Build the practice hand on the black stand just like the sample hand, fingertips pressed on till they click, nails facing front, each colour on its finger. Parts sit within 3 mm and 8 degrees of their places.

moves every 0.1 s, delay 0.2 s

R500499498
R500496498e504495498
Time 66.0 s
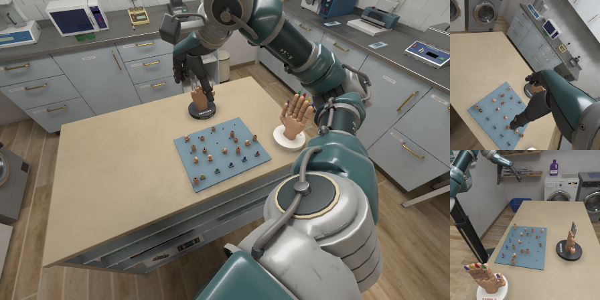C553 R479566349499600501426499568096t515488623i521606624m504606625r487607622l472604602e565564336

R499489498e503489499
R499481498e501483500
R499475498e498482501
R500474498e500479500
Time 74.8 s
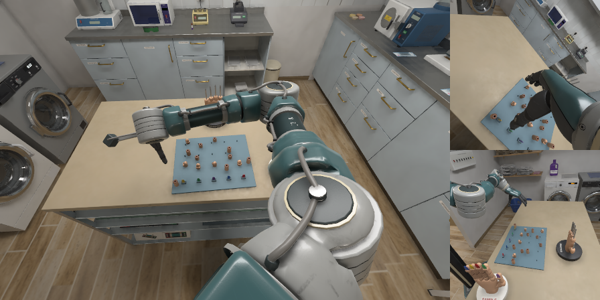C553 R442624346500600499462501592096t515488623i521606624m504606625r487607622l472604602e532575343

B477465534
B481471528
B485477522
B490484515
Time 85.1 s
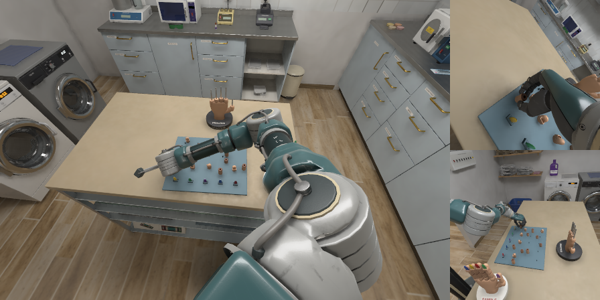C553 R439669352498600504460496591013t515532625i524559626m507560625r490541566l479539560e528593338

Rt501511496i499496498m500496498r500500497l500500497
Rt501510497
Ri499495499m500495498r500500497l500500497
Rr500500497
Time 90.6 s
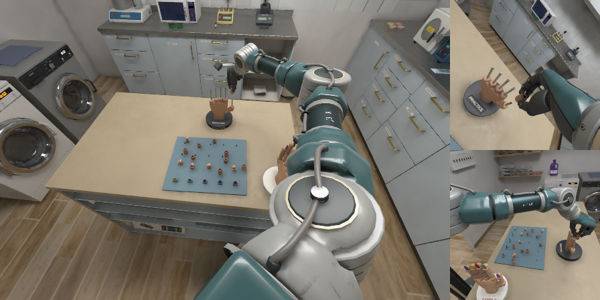C553 R505626436499600504472496596010t515534624i524559625m506558625r490543556l478542551e556565340

R499515498
R500511498
R501513497
R500518498
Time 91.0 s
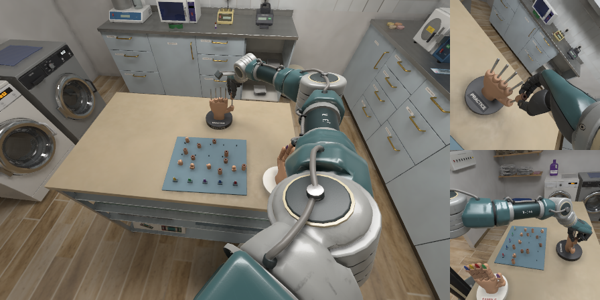C553 R505635436499600504472496596010t515534624i524559625m506558625r490543556l478542551e554568340

R499523498e487509503
R499521498
R500513498
R500506497
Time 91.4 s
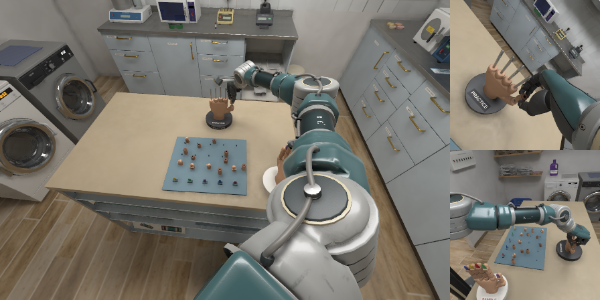C553 R505642436499600503472496596010t515534624i524559625m506558625r490543556l478542551e552571341

hold
hold
R500498498
R501492497t501513495
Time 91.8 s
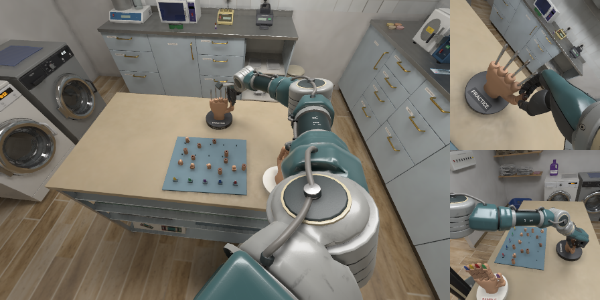C553 R505645437499600504472496596010t515534624i524559625m506558625r490543556l478542551e551572341

R500484497
R500477497
R500475497
R500477497
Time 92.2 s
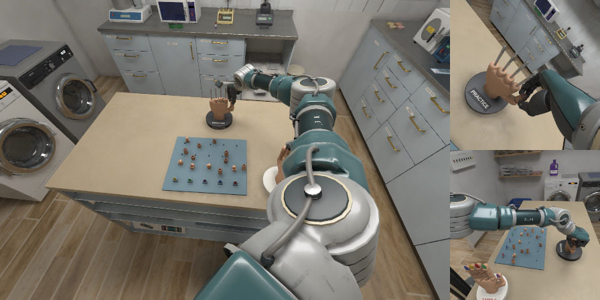C553 R505642436499600504472496596010t515534624i524558625m506558625r490543556l478542551e553570340

R499482498
R500487498
hold
hold
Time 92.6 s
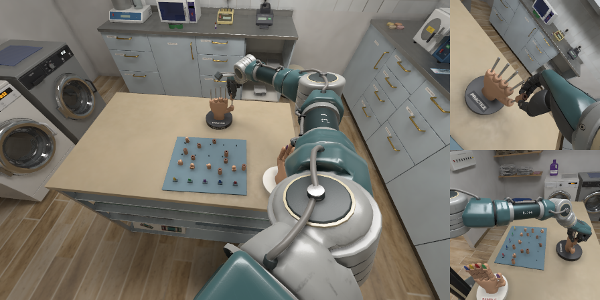C553 R505634436499600504472496596010t515534624i524559625m506558625r490543556l478542551e555567340

hold
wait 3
R499501497
R499503496501500500500
R499505496
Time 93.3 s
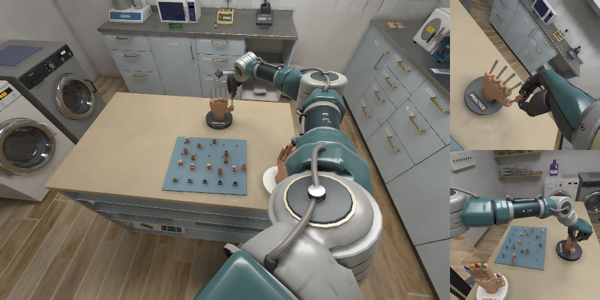C553 R505633436499600504472496596010t515534624i524559625m506558625r490543556l478542551e555567340

R500507497
R500511498
R500515498501500500500
R500518498
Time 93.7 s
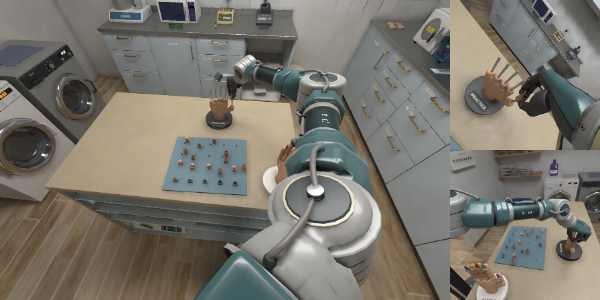C553 R505636436499600505472495596010t515534624i524559625m506558625r490543556l478542551e555568340

R500520497
R500517497
R500511498
R499505498
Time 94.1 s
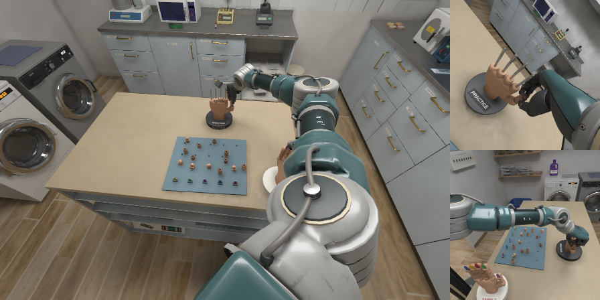C553 R505644436499600505472495596010t515534624i524559625m506558625r490543556l478542551e553571340

hold
hold
R500497497
R500491497
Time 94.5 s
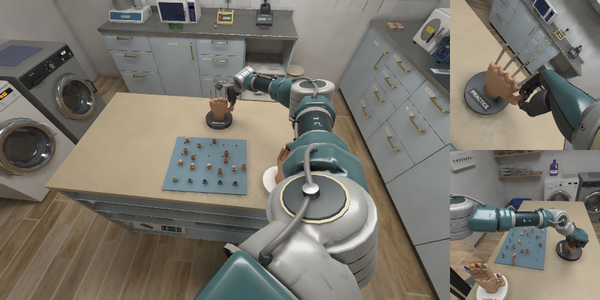C553 R505645436499600506472494596010t514534624i524558625m506558625r490543556l478542551e551572341

R500483497
R499477497
R500476497
R499477497t503513496
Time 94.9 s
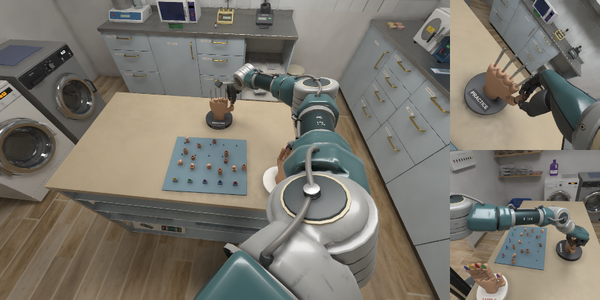C553 R505640436499600505472495596010t514534624i524558625m506558625r490543556l478542551e554570340

R500482498
R500487498
R500493498
hold
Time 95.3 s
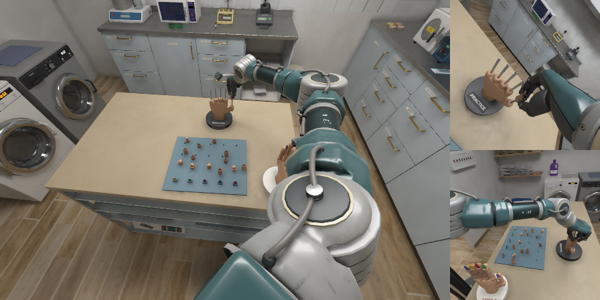C553 R505633436499600505472495596010t515534624i524559625m506558625r490543556l478542551e556567340

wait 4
R500501497
R501505498e495500502
R500509498
R500512498
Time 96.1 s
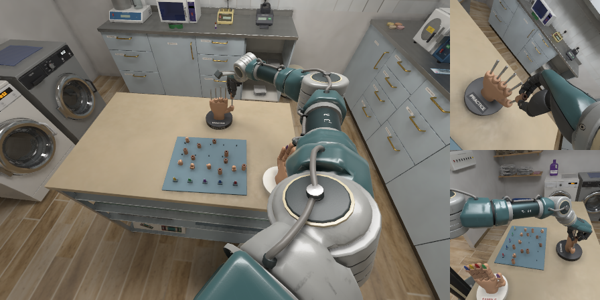C553 R505633436499600505472495596010t515534624i524559625m506558625r490543556l478542551e556567340

R499518497
R500522498
R500520498
R500514498
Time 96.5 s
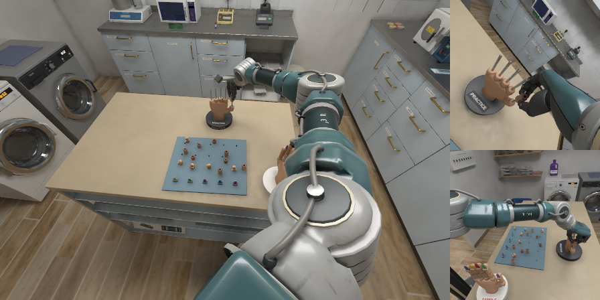C553 R505640436499600505472495596010t515534624i524559625m506558625r490543556l478542551e553570340

hold
hold
hold
hold
